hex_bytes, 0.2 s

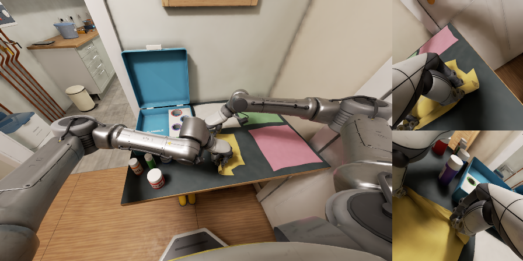R 75 504 437, -2 100 0, -99 -2 -17, 0, tips 18 49 132, 26 56 134, 6 59 135, -11 54 132. L 101 504 291, 1 100 0, -99 1 -17, 0, tips 18 -46 133, 27 -57 137, 6 -63 133, -11 -56 132. Base. Head -12 46. Camera 534, 0 72 69, 100 0 0

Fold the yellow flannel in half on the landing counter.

7FF7F97F6800800800FFF8008008008008008008008008008008008008017FD7F2800800800FFF800800800800800800800800800800800800800800800800800
